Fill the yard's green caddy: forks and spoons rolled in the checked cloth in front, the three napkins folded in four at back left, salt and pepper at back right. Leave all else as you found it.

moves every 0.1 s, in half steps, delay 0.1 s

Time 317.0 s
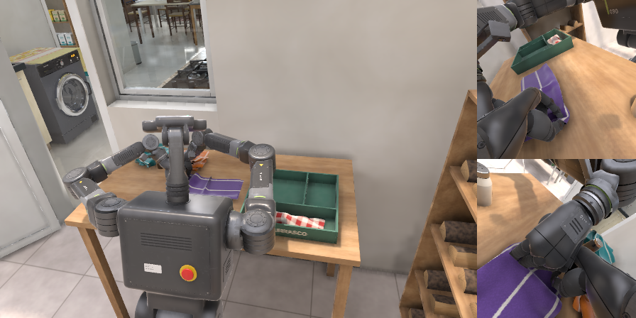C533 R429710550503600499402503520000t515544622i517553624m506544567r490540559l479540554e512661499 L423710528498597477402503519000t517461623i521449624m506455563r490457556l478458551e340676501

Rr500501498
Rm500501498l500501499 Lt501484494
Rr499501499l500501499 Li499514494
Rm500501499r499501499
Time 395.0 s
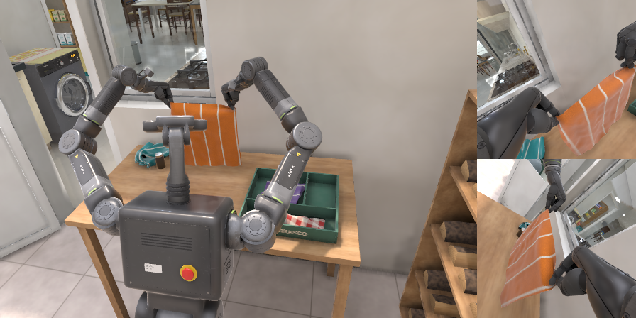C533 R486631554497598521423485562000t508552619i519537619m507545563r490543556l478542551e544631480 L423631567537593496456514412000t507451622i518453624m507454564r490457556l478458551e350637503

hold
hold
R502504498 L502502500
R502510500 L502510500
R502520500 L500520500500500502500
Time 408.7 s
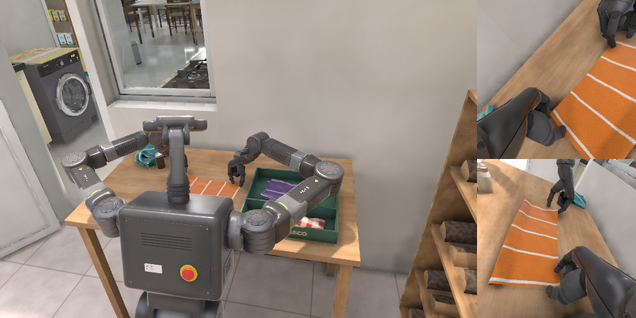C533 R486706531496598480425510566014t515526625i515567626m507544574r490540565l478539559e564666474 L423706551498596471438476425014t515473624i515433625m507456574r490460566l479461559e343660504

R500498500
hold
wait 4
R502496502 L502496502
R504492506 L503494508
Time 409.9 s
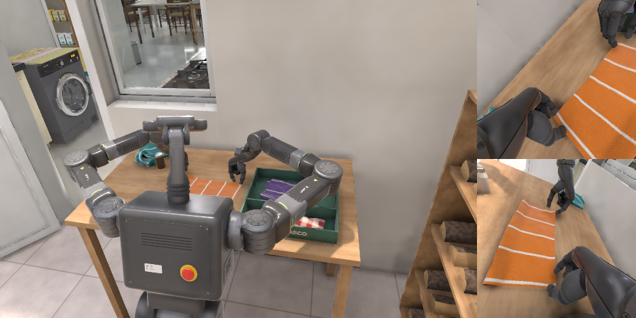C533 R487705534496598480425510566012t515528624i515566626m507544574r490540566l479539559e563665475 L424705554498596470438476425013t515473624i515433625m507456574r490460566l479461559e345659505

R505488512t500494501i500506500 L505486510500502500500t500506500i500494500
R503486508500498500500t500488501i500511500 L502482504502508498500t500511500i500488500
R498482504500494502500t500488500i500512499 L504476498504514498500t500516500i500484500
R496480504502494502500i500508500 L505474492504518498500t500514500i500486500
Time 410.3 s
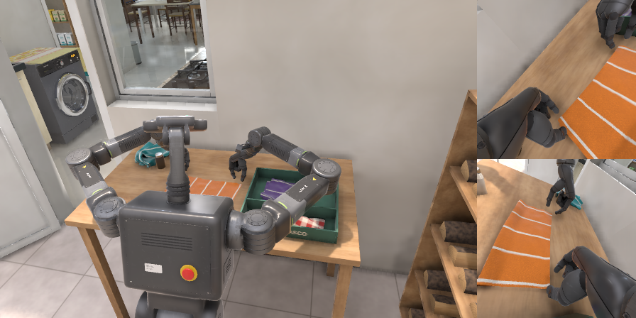C533 R488703537496598480425510565020t515522625i515572626m507544574r490540566l479539559e562665476 L424703556498596471436476427021t515478624i515428625m507456574r490460566l479461559e346659506

R493476507502492502500i500503500e489488511 L509470485504520498500
R491476509502492500500 L512470477506522496500
R485476511502492500500 L514470471506526496500t500502500e500490498
R479478512504490502500 L515474465506528496500
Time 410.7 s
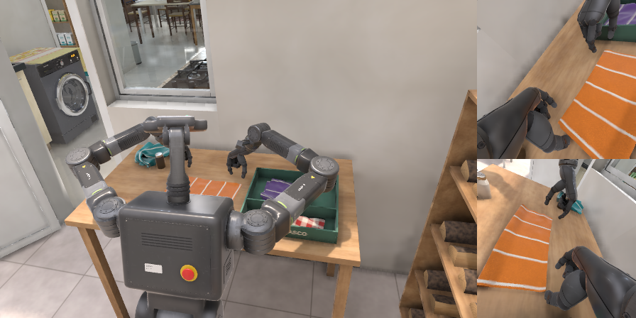C533 R486699538496598481421509561032t515515624i515579626m507544574r490540566l479539559e559662478 L426697553496597475426480436042t515492624i515414625m507456574r490460566l479461559e346658506

R475478512504490502500 L516478456506532496500
R473480510504488502500 L518484452505532494500
R469482513504488500500 L520486450507534493500
R467482513504488502500 L522488448507534493500
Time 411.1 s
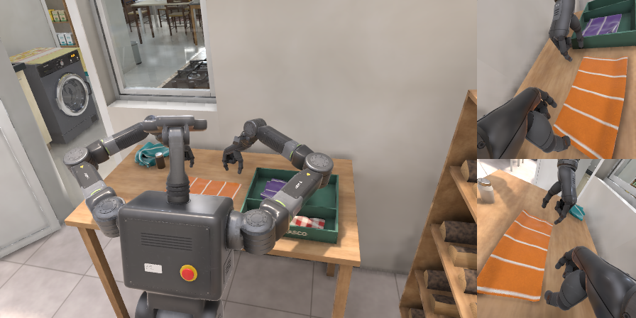C533 R481695541497598483417507555032t515515624i515579626m507544574r490540566l479539559e555661482 L429694546495598479413485452043t515493624i515414625m507456574r490460566l479461559e345658505

R463486511504488502500 L524492446508536495500
R465488511502488502500 L524496446507536493500
R463490511502488502500 L524500446507536493500
R463490511504488502500 L524504446505536494500
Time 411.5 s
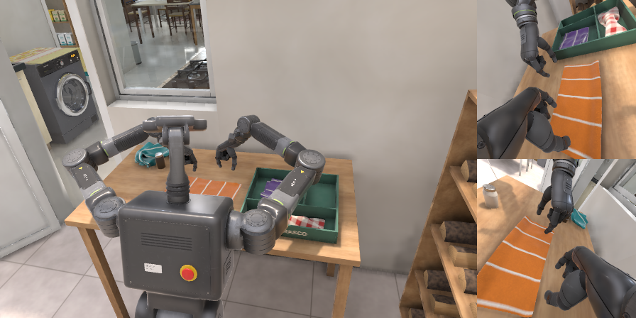C533 R474693544497599484413505549032t515515624i515579626m507544574r490540566l479539559e548661487 L433693536495599486404491474043t515493624i515414625m507456574r490460566l479461559e344659505

R463490509504488502500 L524506448506536496500e509506507
R463492509504488502500 L524508450508536495500e509506507
R464494507504488502500 L524510454507534493500e509508507
R466494507504488502500 L524514456505532494500
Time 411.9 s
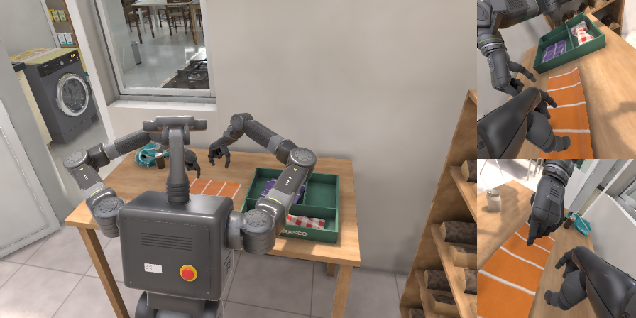C533 R467692546497599486409503541032t515515624i515579626m507544574r490540566l479539559e542661490 L438694527495600493400495497043t515493624i515414625m507456574r490460566l479461559e345661506

R468494507504490502500 L523516460506530496500
R470496507502490502500e469496515 L521516466506528496500
R472498504502490502500 L522518470506526496500
R476496504502492500500 L520520476504522496500
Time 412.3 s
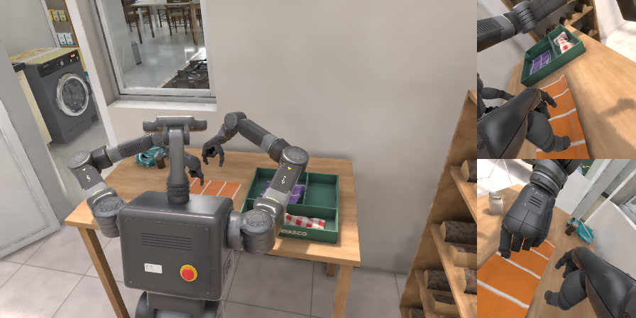C533 R461691548497599488407502536032t515515624i515579626m507544574r490540566l479539559e538661493 L442697521497600497401498514043t515493624i515414625m507456574r490460566l479461559e347663507

R480496504502494500500 L517518483504518496500
R484496503502494500500 L515516487504516498500
R488498501502496502500 L511510491502512498500
hold
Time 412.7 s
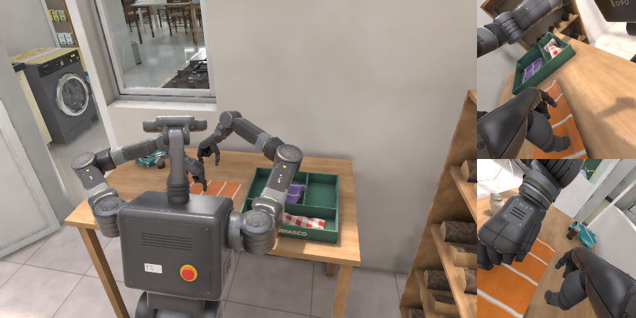C533 R457691549498599489405502531032t515515624i515579626m507544574r490540566l479539559e533660494 L445701518500600499404500527043t515493624i515414625m507456574r490460566l479461559e349665509

L502500498500502500500
hold
hold
L502504498
L502510498
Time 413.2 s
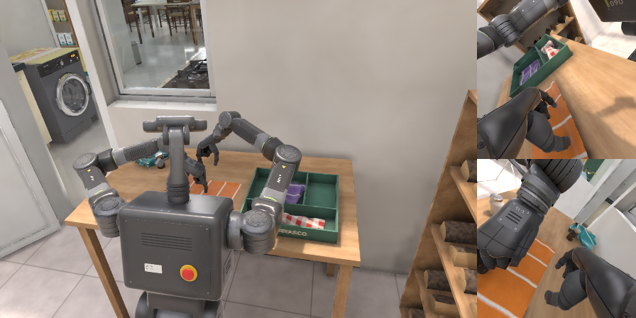C533 R456691549497599489405501530032t515515624i515579626m507544574r490540566l479539559e533660495 L446702517500600500405500530043t515493624i515414625m507456574r490460566l479461559e350666509

L500518496
L500520496
L500522496502500500500
L502522496
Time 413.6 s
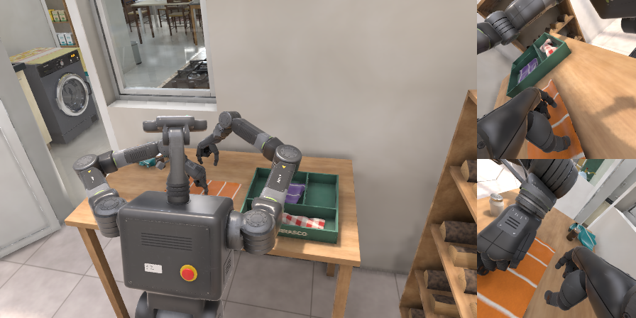C533 R456691549497599489405501530032t515515624i515579626m507544574r490540566l479539559e533660495 L445706517500600500405500530043t515493624i515414625m507456574r490460566l479461559e349668509

L500520496
L500514498
L502508498
L502502498e502496500
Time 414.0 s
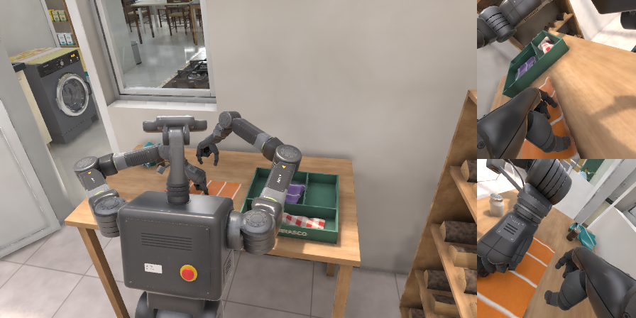C533 R456691549497599489405501530032t515515624i515579626m507544574r490540566l479539559e533660495 L445709517500600500405500530043t515493624i515414625m507456574r490460566l479461559e349669509

hold
hold
hold
Lt500497500i500502500
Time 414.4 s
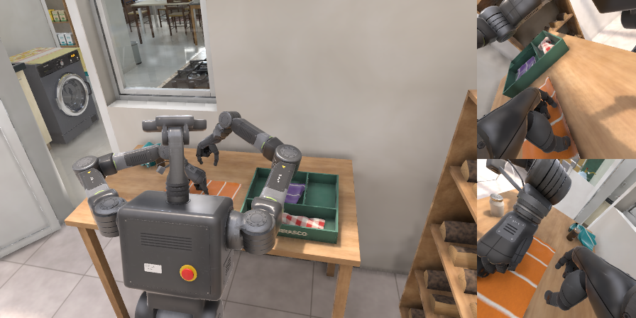C533 R456691549497599489405501530032t515515624i515579626m507544574r490540566l479539559e533660494 L445709517500600500405500530043t515493624i515414625m507456574r490460566l479461559e349669508

Lt500495500i500505500
Lt500487500i501513500m500500497r500500497l500499498
Lt501479498i502521498l501500497
Lt501479497i502521497m500500497r500500497l501500497
Lm500500497r500500497l501499498
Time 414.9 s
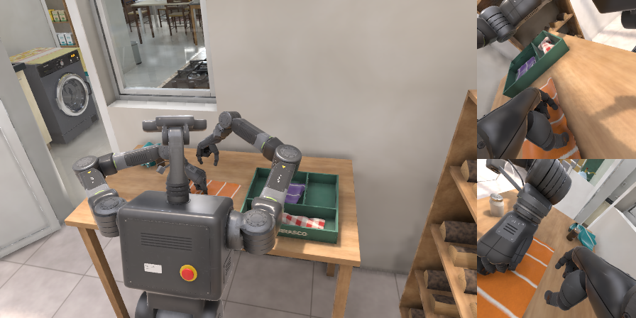C533 R456691549497599489405501530032t515515624i515579626m507544574r490540566l479539559e533660494 L446709517500600500405500530027t515483624i516425625m507456572r490460564l479461558e349669508

Lt500494499i500505499m500500497r500500497l501500498
Lt500500501i499500501r500500498l500500499
Lt500507502i499493502m500500502r500500501l501500501
Lt500513502i499486502m500499503r500500502l500501502
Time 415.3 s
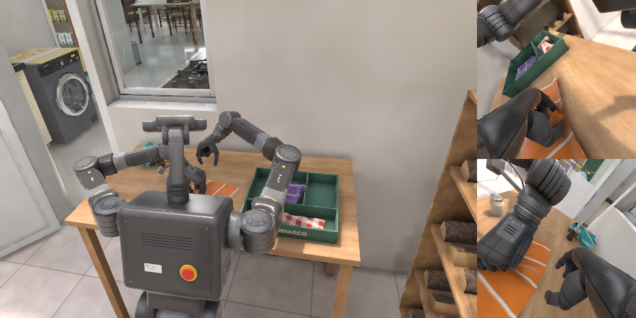C533 R456691549497599489405501530032t515515624i515579626m507544574r490540566l479539559e533660494 L445710517500600500405500530008t516470622i516438623m507456568r490460561l479461555e349669508

Lt500514502i499484502m499499504l500501503
Lt500513501i499485501r500500502l500500502
Lt499510501i499489501m500501503r500500502l500500502
Lt499507500i499492500r500500502
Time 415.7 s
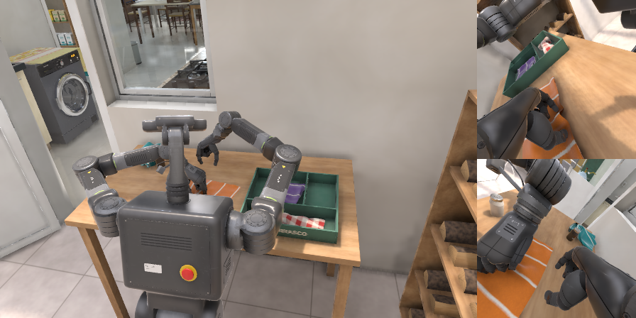C533 R456691549497599489405501530032t515515624i515579626m507544574r490540566l479539559e533660494 L445709517500600501405500530028t515483624i515424625m506455572r490460563l479461558e349669508

Lr500500502l500500501
Lt500496500i500501500
Lt501488499i501509500m500500499r500499500
Lt501481498i501516499m500500497r500500497l500500498
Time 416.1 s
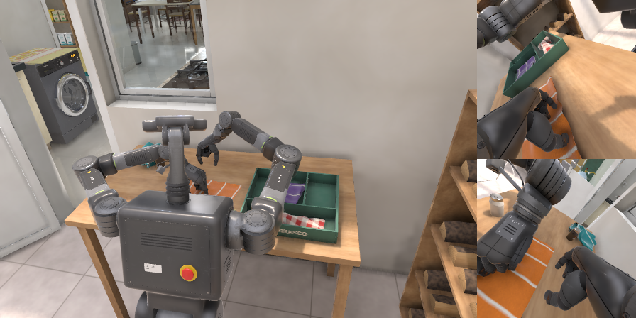C533 R456691549497599489405501530032t515515624i515579626m507544574r490540566l479539559e533660494 L445709517500600500405500530035t515488624i515418625m506457574r490460566l479461559e349669508

Lt502477496i502521497l501500497
Lt501481496i502519496m500500497r500500497
Lt500490498i501511498m500500497r500500497l501499497
Lt500499501i500501501m500500497
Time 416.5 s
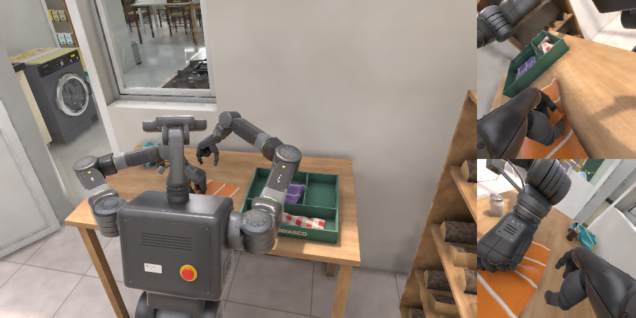C533 R456691549497599489405501530032t515515624i515579626m507544574r490540566l479539559e533660495 L445710517500600500405500530000t516462621i517440622m507457571r491460562l479461556e349669508

Lt500503502l500500499
Lt499508502i499493502m500500502r500500502l500500502
Lt499513502i498489502m500501504r499499504l500500504
Lt499513502i498489502r499500504l500500504
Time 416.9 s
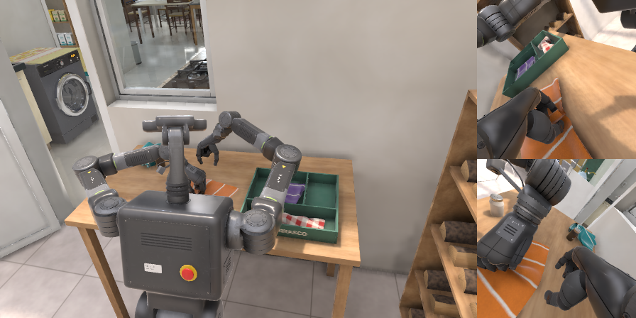C533 R456691549497599489405501530032t515515624i515579626m507544574r490540566l479539559e533660494 L445710517500600500405500530001t516465622i517440623m507457569r491460561l479461555e349669508

Lt500512502i499490502m500500502r500500502l500500502
Lt500508501i499491501m500499502r500500502l500500501
Lt500506500i499492501
Lt500504500
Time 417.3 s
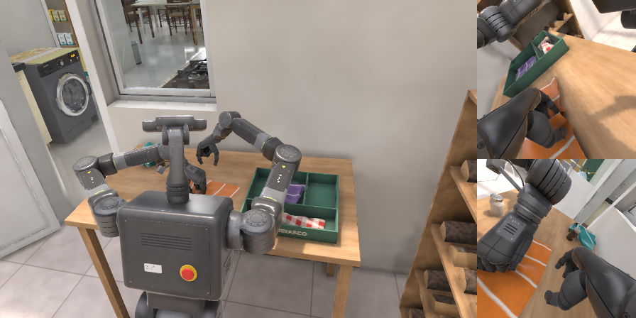C533 R456691549497599489405501530032t515515624i515579626m507544574r490540566l479539559e533660494 L445709517500600501405500530021t515479624i515429625m507457573r490460565l479461559e349669508

Lt500495500i500501500
Lt501486498i501509498m500500499r500500498l500500499
Lt501479496i502517496m500500497r500500497l500500497
Lt502480494i503519495l501500497
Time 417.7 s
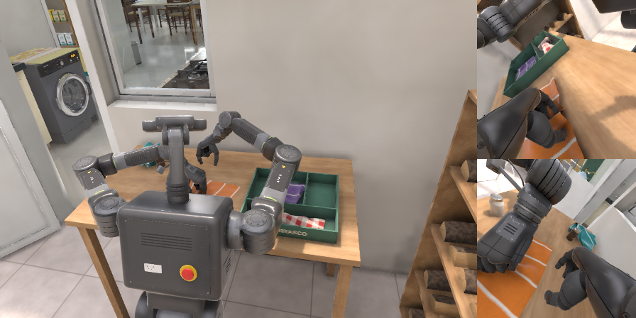C533 R456691549497599489405501530032t515515624i515579626m507544574r490540566l479539559e533660494 L445709517500600501405500530018t515476624i515429625m507456574r490460566l479461559e349669508

Lt501486496i502513497m500500497r500500497
Lt501492498i501507499m500500497r500500497l501499498
Lt501493498i501507498m500500497l500500498
Lt501491498i501508498m500500497r500500497l500500498
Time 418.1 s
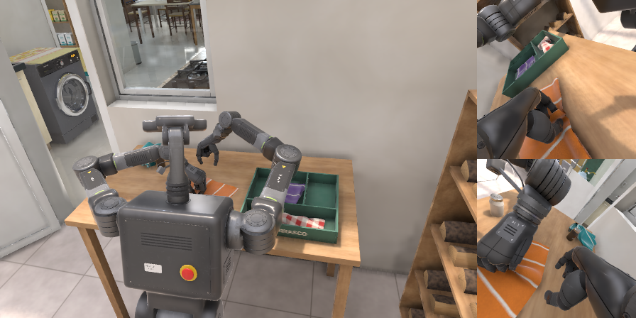C533 R456691549497599489405501530032t515515624i515579626m507544574r490540566l479539559e533660494 L445710517500600500405500530000t516460621i517444622m507456570r490460562l479460556e349669508

Lt501490497i501509497m500500497l500500498
Li501510497m500500497r500499497l500499498
Lt501489496i501512496m500500497l500499498
Lt501488496r500499498l500499498
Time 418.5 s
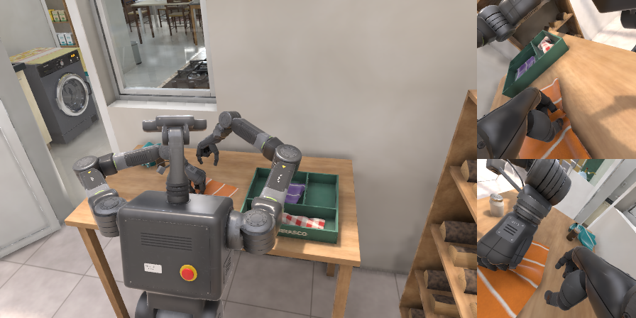C533 R456691549497599489405501530032t515515624i515579626m507544574r490540566l479539559e533660494 L445710517500600500405500530000t516459622i517444623m507456565r490459558l479460553e349669508

Lm500499498r500499498
Lt501487495i502512495l500499499
Lt501487495i502513495r499499499
Lr499498499
hold
hold
Lt501486495
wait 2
Li503514495
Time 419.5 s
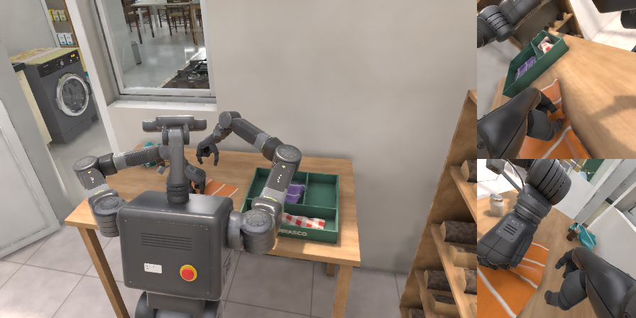C533 R456691549497599489405501530032t515515624i515579626m507544574r490540566l479539559e533660494 L445709517500600500405500530000t516459622i517444624m507455563r490457556l478458551e349669508

Li503514494
hold
Lt501486495i501515494
Li501515494
R499502492 L500496498504500500500
R499506488 L500492498506500498500t502485494
R496512480 L502486498510500497500
R494512476 L502482496512500497500
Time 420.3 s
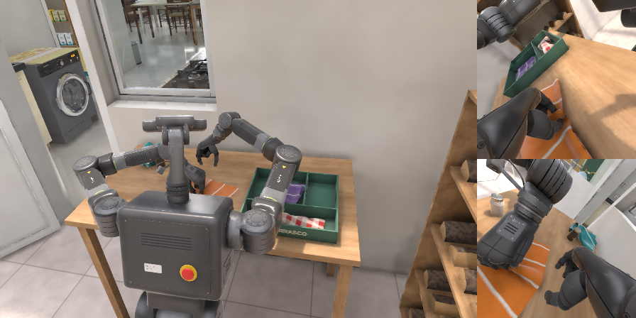C533 R456692548498599489405501530032t515515624i515579626m507544574r490540566l479539559e534661494 L445709517501600503405500530000t515459623i516444624m507455563r490457556l478458551e348668508

R493514470 L502480496516500495500
R493516468 L500478496516500495500
R491518467 L500478496516500495500
R489520467 L500480498514500497500
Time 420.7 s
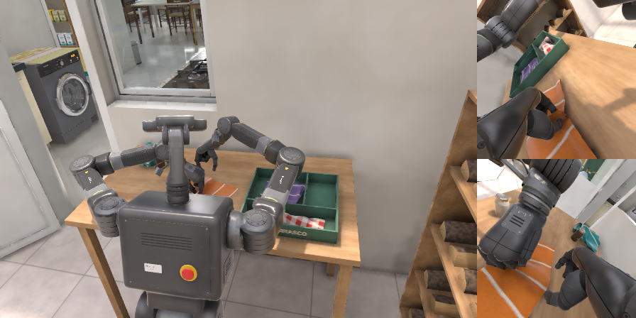C533 R454695543498599490405501530032t515515624i515579626m507544574r490540566l479539559e537663493 L445705517504599513405500530000t515459623i516444624m507455563r490457556l478458551e346666507

R491522469 L502484498512500497500
R491524469 L502486498510500497500
R494526472500500498500
R494528476e508508497
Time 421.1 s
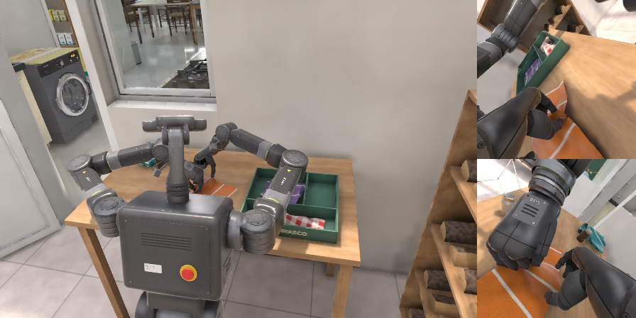C533 R452699538497599489405501530032t515515624i515579626m507544574r490540566l479539559e539665492 L445703517506598519405500530000t515459623i516444624m507455563r490457556l478458551e345666506

R496528482e506508498
R497526486
R499522490
R499516494
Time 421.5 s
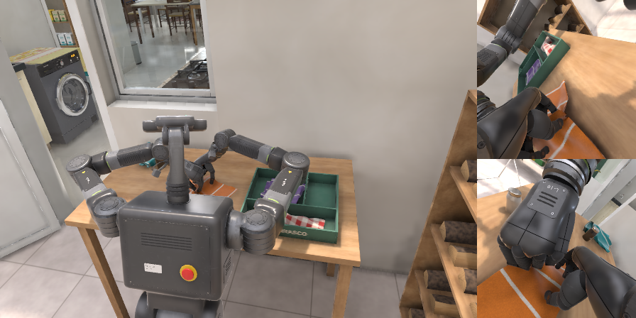C533 R451705534498599489405502530032t515515624i515579626m507544574r490540566l479539559e540666492 L445702517506598520405500530000t515459623i516444624m507455563r490457556l478458551e345666506

R502510496
hold
hold
hold
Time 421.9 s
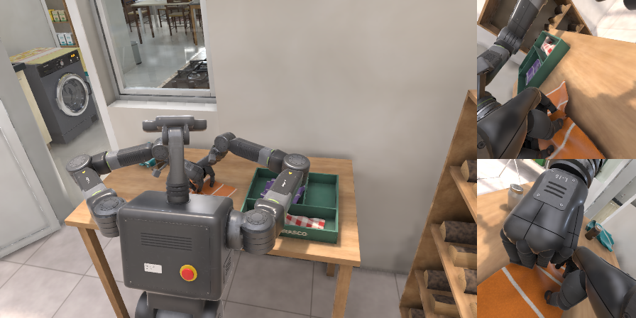C533 R451708534498599489405502530032t515515624i515579626m507544574r490540566l479539559e540668491 L445702517506598520405500530000t515459623i516444624m507455563r490457556l478458551e345666506

R502502498
R502506498t500502500i500498500
R502506498t501507499i501493499r500500499
R502502498t501513498i501487498m500500497r500500497l500500498
Rt501516498i502485498l501500497
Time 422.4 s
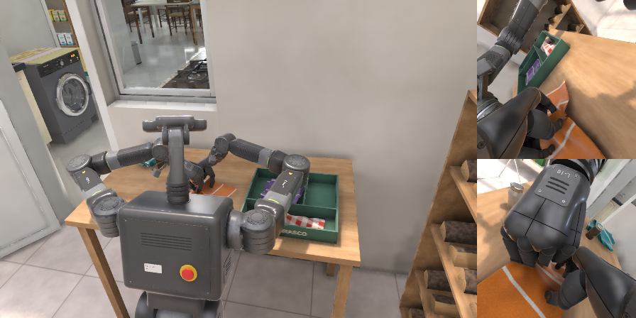C533 R451709534498599489405502530025t515519624i515575625m507544574r490540566l479539559e540669491 L445702517506598520405500530000t515459623i516444624m507455563r490457556l478458551e345666506

Ri501489498m500500497r500500497
Ri500495500m500500497r500500497l501501498
Rt499502500l500500498
Rt499498501i499502501m500500499r499500500l500500499
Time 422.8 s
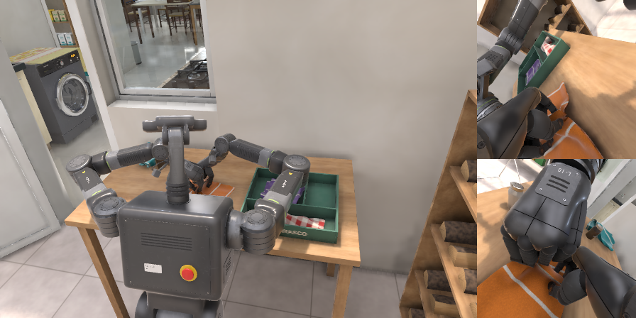C533 R451709534498599489405502530006t516532622i517562623m507544570r490540562l479540556e540669491 L445702517506598520405500530000t515459623i516444624m507455563r490457556l478458551e345666506

Rt499493502i499506501m500500502r500500502l500500502
Rt500490502i499509501m500499504r500500504l500500503
Rt500492501r500500504
Rm499500502r500500502l500500502
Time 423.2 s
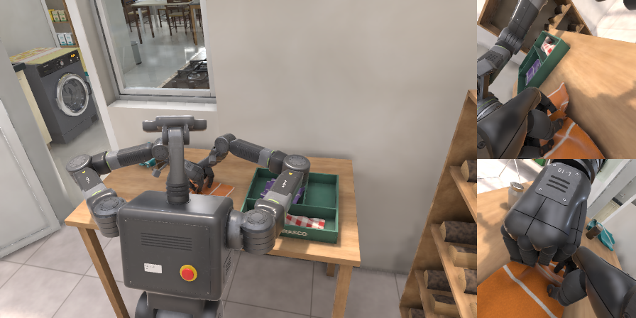C533 R451709534498599489405502530018t515524624i515570625m507543572r490540565l479540558e540669491 L445702517506598520405500530000t515459623i516444624m507455563r490457556l478458551e345666506

Rm499501502r500500501
Rl500499501
Rt500502500i500499500
Rt500504500i500498500
Rt501510499i501492499m500500498r500500498l501500498
Rt500499500i500501500m501500500r500500501l501500500
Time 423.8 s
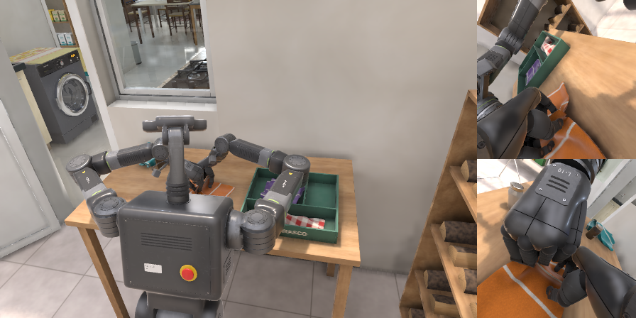C533 R451709534498599489405502530018t515524624i515571625m506544574r490540566l478539559e540669491 L445702517506598520405500530000t515459623i516444624m507455563r490457556l478458551e345666506

Rt500505499i500495499m500500499r500500499l500500499
Rt500511497i501489497m500500498r500501498l500501498
Rt501519495i502481495m500500497r500500497l501500497
Rm500500497r500500497l501501497
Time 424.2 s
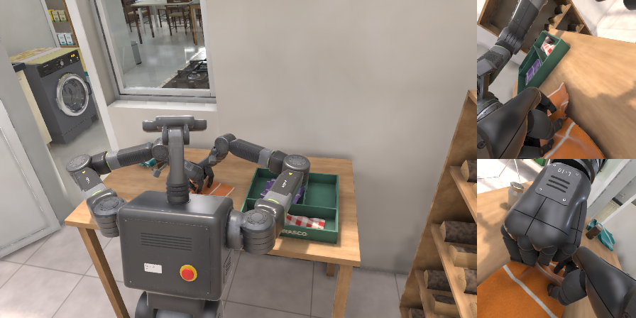C533 R451709534498599489405502530003t516534622i516561623m506544572r490541564l479539557e540669491 L445702517506598520405500530000t515459623i516444624m507455563r490457556l478458551e345666506

Rt501510497i501491498m500500497r500500497
Rt501508498i501492498m500500497l500500498
Rt501509497m500500497r500500497l500500498
Rt501511497i501490497m500500497l500500498
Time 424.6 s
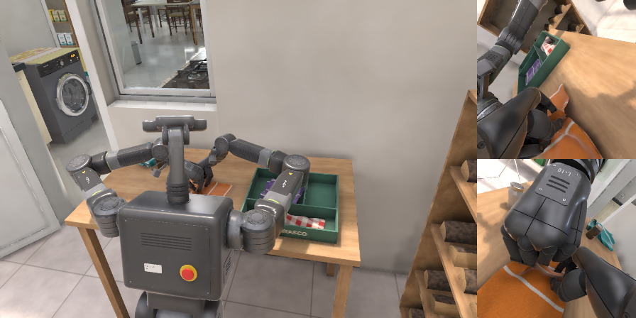C533 R451709534498599489405502530000t516540621i517555622m506544568r490540561l479540555e540669491 L445702517506598520405500530000t515459623i516444624m507455563r490457556l478458551e345666506

Ri502489496m500500497r500501497l500501498
Rt501512496m500500497l500501498
Rt501513495i502488495m500501498
Ri502487495m500501498r499501498l500501499
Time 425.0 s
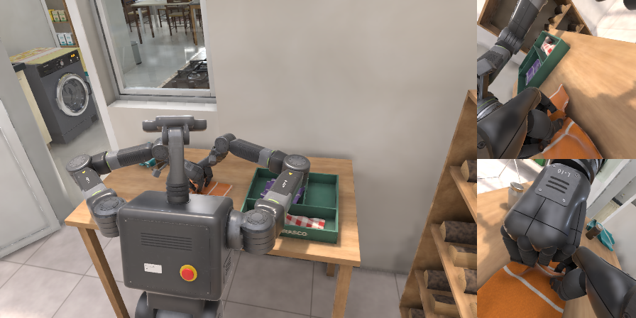C533 R451709534498599489405502530000t516541622i517555623m506544564r491541557l479541552e540669491 L445702517506598520405500530000t515459623i516444624m507455563r490457556l478458551e345666506

hold
Rr499501499l500501499
Rr500501499
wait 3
R502484500 L502494498
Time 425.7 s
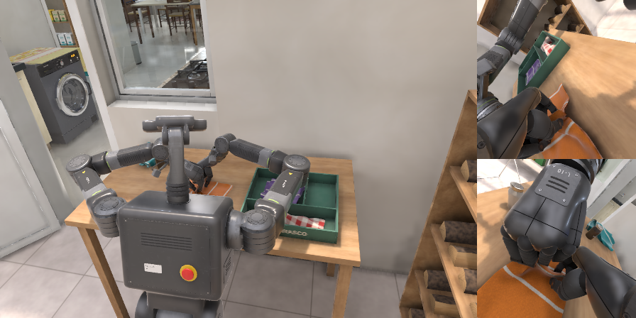C533 R451709534498599489405502530000t516540622i517555623m506545563r490543556l478542551e540669491 L445702517506598520405500530000t515459623i516444624m507455563r490457556l478458551e345666506

R502470502 L502490496
R500458502 L502486496
R500458502t501514495 L502486496
R500462500 L502480498
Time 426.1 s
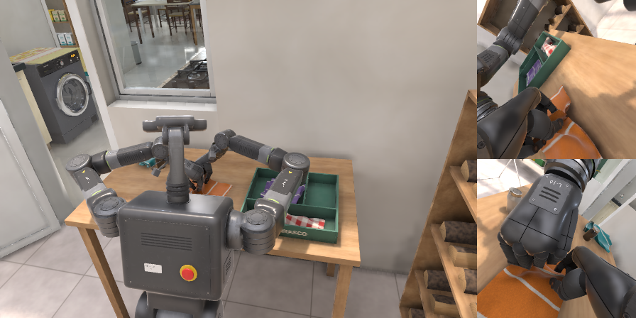C533 R451703534498599489405502530000t516540622i517555623m506545563r490543556l478542551e540666492 L445701517506598520405500530000t515459623i516444624m507455563r490457556l478458551e345665506

R500464500502498500500 L502472498500498500500
R500460498i502486495e496478502 L502462498
R502452498500496502500e496474500 L504454496500496500500e506474501
R504446498 L506448496
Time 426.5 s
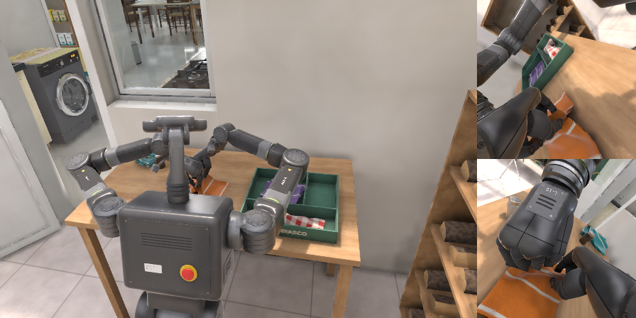C533 R451696535498599490404501529000t516540623i518555624m506545563r490543556l478542551e539662492 L446695517506598520404500529000t515459623i516444624m507455563r490457556l478458551e346662506

R506438498500496502500t501515494i501485494 L508440495500496500500
R508438495500496500500 L510440495500496500500
R512434497500496500500t501516494 L514436495500496500500
R514436495500496500500 L518438495500496500500
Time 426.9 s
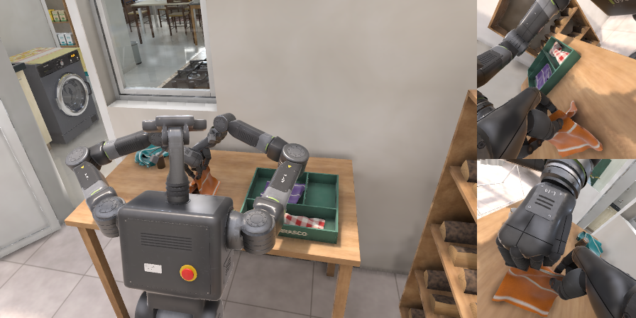C533 R453684534498599490404501527000t515540623i516554624m506545563r490543556l478542551e538657492 L447683516506598520404500526000t515459623i516444624m507455563r490457556l478458551e348656507

R518438495 L519440492
R519444492500496500500 L523448492500496500500e527466510
R522450494 L523454492
R522462494500498500500e505480494 L523464492
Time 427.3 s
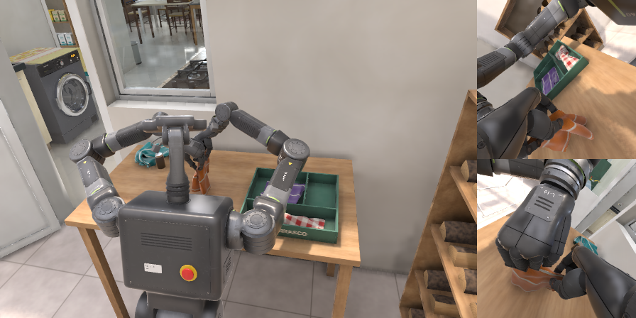C533 R456674534498599490403501524000t515540623i516555624m506545563r490543556l478542551e538652491 L451673515505598520403500524000t515459623i516444624m507455563r490457556l478458551e353650509

R520470494500498500500i503484493 L519472490500498500500
R514482495 L513484493
hold
hold
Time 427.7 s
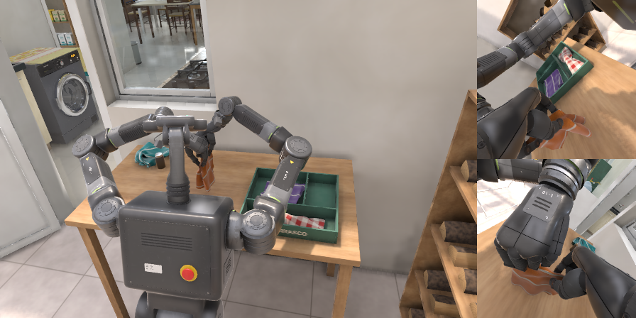C533 R459670533498599490403501523000t515540623i516555624m506545563r490543556l478542551e539650490 L454670514505598520403500523000t515459623i516444624m507455563r490457556l478458551e356647510

hold
hold
hold
hold
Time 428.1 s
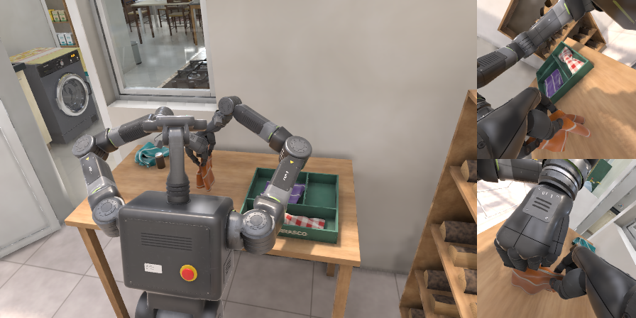C533 R458670533498599490403501523000t515540623i516555624m506545563r490543556l478542551e539650490 L454670514505598520403500523000t515459623i516444624m507455563r490457556l478458551e356648510

hold
hold
R510498495 L510496497
R520498494 L522496494
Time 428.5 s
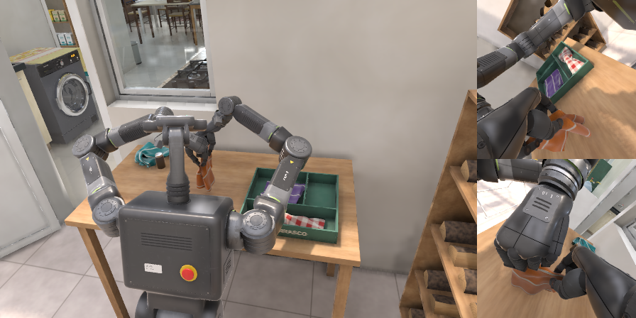C533 R458670533498599490403501523000t515540623i516555624m506545563r490543556l478542551e539650490 L454670514505598520403500523000t515459623i516444624m507455563r490457556l478458551e356648510

R531498491 L532496493
R537498491 L537498491
R541498490 L541498490
R545498490 L545498490
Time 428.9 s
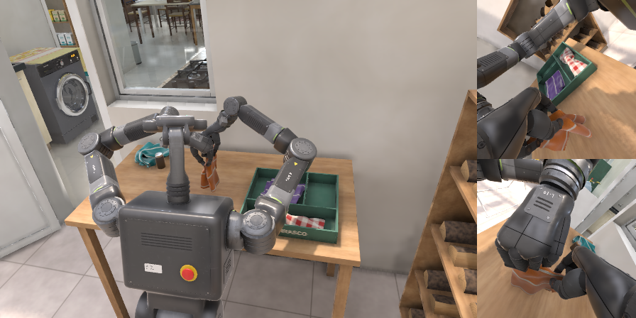C533 R464670532498599490403501523000t515540623i516555624m506545563r490543556l478542551e543651488 L460670514505598520403500523000t515459623i516444624m507455563r490457556l478458551e360646512

R551498488 L549500490
R555498487e538506477 L553500489e549486510
R557500487e538506475 L557500487e553482512
R559502487e538508473 L561500487
